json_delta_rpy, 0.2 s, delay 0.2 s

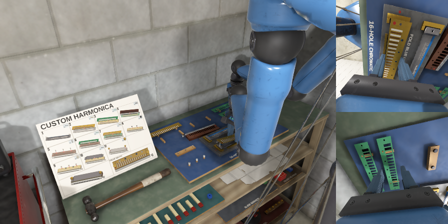R 574 -206 61, 1 0 -100, -100 0 -1, 47. L 368 -1 54, 1 0 -100, 100 -1 1, 37. Base. Camera -287 726 757, 74 -43 -51, -53 -85 -5

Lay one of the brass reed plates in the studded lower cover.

{"left": {"position": {"x": -0.3, "y": 0.1, "z": 1.1}, "grip": 0.35}}
